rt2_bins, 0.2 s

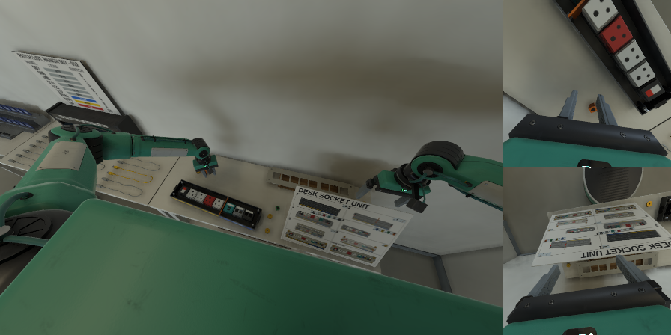R 449 -332 343, -1 0 -100, 0 100 0, 110. L 543 354 93, -1 -1 -100, -54 84 0, 37. Base. Head 14 55. Camera 125 17 856, 55 14 -82, 24 -97 0

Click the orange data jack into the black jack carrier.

0 128 128 128 128 128 128 0 145 152 126 129 129 197 169 128 128 128 128 128
